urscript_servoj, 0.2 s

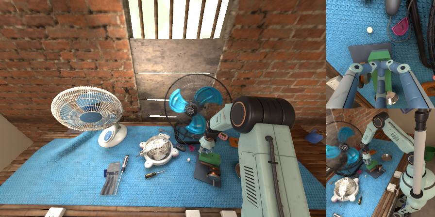R joints 8 41 101 2 33 47, 495 -72 856, -1 0 -100, 56 -83 -1, 0, tips 0 -8 145, 6 4 144, -6 5 145. Torso joints 302. Base. Camera 57 210 1569, 80 1 -60, 1 -100 0
servoj([0.1387, 0.7180, 1.7541, 0.0277, 0.5762, 0.8121])
rq_move(255)
set_thumb([0.000, -0.008, 0.145])
set_index([0.006, 0.004, 0.144])
set_middle([-0.006, 0.005, 0.145])
set_torso([0.302])
set_base([0.000, 0.000, 0.0000])

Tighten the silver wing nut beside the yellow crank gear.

servoj([0.1351, 0.7150, 1.7606, 0.0273, 0.5713, 0.8109])
set_thumb([0.000, -0.008, 0.144])
set_index([0.005, 0.003, 0.143])
set_middle([-0.006, 0.004, 0.144])
